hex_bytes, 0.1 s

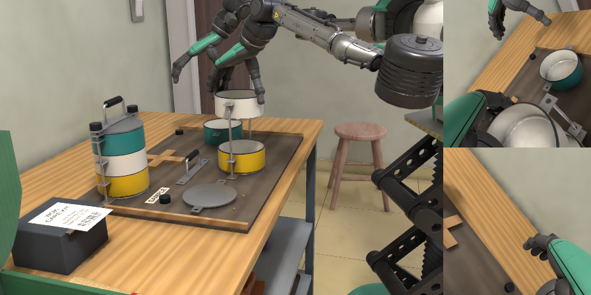R -66 239 1273, 0 100 -1, -100 0 0, 96, tips 15 -26 114, 21 120 115, 4 121 116, -13 121 113, -29 118 92. L 32 235 1034, 1 100 0, 70 0 -71, 96, tips 14 16 121, 21 -109 122, 4 -108 125, -12 -104 121, -28 -107 100. Base. Camera 1241, -2 33 94, 100 5 0

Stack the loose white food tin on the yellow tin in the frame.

8008008008008008000008008008008008008008008008008008008008008008008047F6817809830800057800800800800800800800800800800800800800800800800800800
